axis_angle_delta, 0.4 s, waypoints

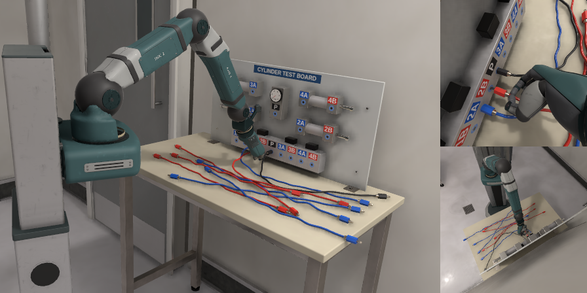R 670 255 891, 34 73 -59, 32 -68 -66, 0, tips 18 36 107, 19 50 108, 6 45 62. Base. Camera -114 -1030 1396, 42 85 -31, 90 -43 5

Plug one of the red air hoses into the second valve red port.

position: 0.6 0.4 0.2; rotation: -0.41 -0.76 0.51 0.3; gripper: 0.0; thumb: 0.3 2.6 -1.8; index: 0.6 -2.3 -2.1; middle: 0.0 0.0 0.0
base: 0.0 0.0 0.0
